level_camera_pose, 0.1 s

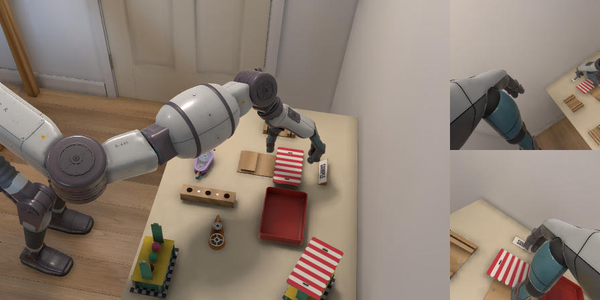R 200 1007 873, -2 100 0, 98 2 -18, 91, tips 21 2 154, 30 114 154, 5 113 154. L 83 623 1239, 0 100 0, -97 0 25, 119, tips 22 14 152, 30 -130 154, 6 -130 154. Base. Camera 1885, 2 76 65, 100 -2 0
R550752468498600500598502482091t500500500i500500500m500500500 L521656560500600500403500525119t500500500i500500500m500500500 B500500500

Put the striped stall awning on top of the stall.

R551756468500600500598500482091i500499500 L521655560
